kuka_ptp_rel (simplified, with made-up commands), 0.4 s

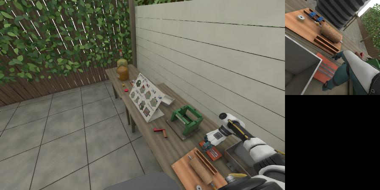R joints -3 60 65 94 -92 -124, 236 -560 796, 3 -4 -100, -12 99 -4, 95, tips 15 -8 124, 24 102 126, 7 102 125, -10 40 66, -21 39 60. Torso joints 399. Base. Head -15 40. Camera 78 -29 1511, 74 -19 -65, -26 -97 0

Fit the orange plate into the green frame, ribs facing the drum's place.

PTP_REL {A1 0.77, A2 0.04, A3 -3.82, A4 1.66, A5 -1.56, A6 -3.81}
GRIP(94.6)
